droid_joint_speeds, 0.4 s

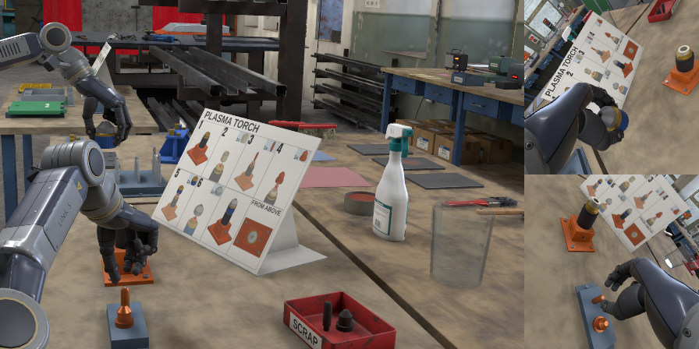R joints 57 52 -79 115 43 -76 21, 472 -137 94, 4 2 -100, 90 43 5, 23, tips 15 28 125, 24 66 125, 6 66 126, -10 40 66, -21 39 59. L joints 47 88 -70 59 96 -74 -31, 632 291 219, 1 0 -100, -76 65 -1, 35, tips 15 -20 124, 24 -70 125, 5 -69 126, -11 -43 56, -22 -42 51. Torso joints 615. Base. Camera 26 -1096 527, 58 78 -25, 81 -59 4

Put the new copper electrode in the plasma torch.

[0.09, -0.16, -0.18, -0.07, -0.17, 0.14, -0.08, 0.94, 0.000, 0.025, 0.000, 0.000, -0.020, 0.000, 0.000, -0.026, 0.000, 0.000, 0.000, 0.000, 0.000, 0.000, 0.000, 0.00, 0.00, 0.00, 0.00, 0.00, 0.00, 0.00, 0.79, 0.000, 0.000, 0.000, 0.000, 0.000, 0.000, 0.000, 0.000, 0.000, 0.000, 0.000, 0.000, 0.000, 0.000, 0.000, 0.000, 0.000, 0.000, 0.000]
